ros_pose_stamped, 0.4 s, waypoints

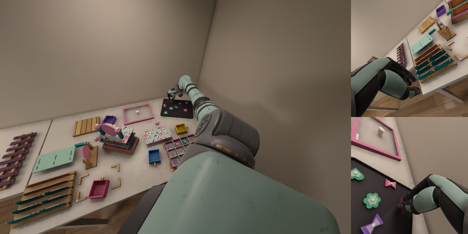R 432 -666 49, 0 0 -100, 99 11 0, 0, tips 13 32 105, 14 46 106, 5 37 55. L 423 238 195, 0 0 -100, -93 38 0, 14, tips 13 -26 105, 17 -52 106, 3 -52 106. Base. Head -59 46. Camera 65 -70 637, 31 -59 -75, -85 -52 5
right_pose: {position: {x: 0.4317, y: -0.6659, z: 0.0491}, orientation: {x: 0.667, y: 0.745, z: 0.000, w: 0.003}}
right_gripper: {position: 0.0000}
right_thumb: {thumb_x: 0.0130, thumb_y: 0.0319, thumb_z: 0.1045}
right_index: {index_x: 0.0139, index_y: 0.0464, index_z: 0.1059}
right_middle: {middle_x: 0.0055, middle_y: 0.0369, middle_z: 0.0545}
left_pose: {position: {x: 0.4229, y: 0.2381, z: 0.1955}, orientation: {x: -0.558, y: 0.830, z: 0.000, w: 0.002}}
left_gripper: {position: 0.0136}
left_thumb: {thumb_x: 0.0129, thumb_y: -0.0260, thumb_z: 0.1049}
left_index: {index_x: 0.0174, index_y: -0.0522, index_z: 0.1060}
left_middle: {middle_x: 0.0034, middle_y: -0.0523, middle_z: 0.1056}
base: {forward: 0.0000, left: 0.0000, turn_left: 0.000}
head: {pan: -1.024, tilt: 0.810}

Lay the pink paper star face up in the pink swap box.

right_pose: {position: {x: 0.4316, y: -0.6653, z: 0.0579}, orientation: {x: 0.667, y: 0.745, z: 0.001, w: 0.003}}
right_thumb: {thumb_x: 0.0128, thumb_y: 0.0366, thumb_z: 0.1033}
right_index: {index_x: 0.0146, index_y: 0.0419, index_z: 0.1045}
right_middle: {middle_x: 0.0055, middle_y: 0.0370, middle_z: 0.0561}
left_pose: {position: {x: 0.4230, y: 0.2380, z: 0.1953}, orientation: {x: -0.558, y: 0.830, z: 0.000, w: 0.002}}
left_gripper: {position: 0.0141}
left_thumb: {thumb_x: 0.0129, thumb_y: -0.0258, thumb_z: 0.1049}
left_index: {index_x: 0.0174, index_y: -0.0529, index_z: 0.1060}
head: {pan: -1.023, tilt: 0.810}
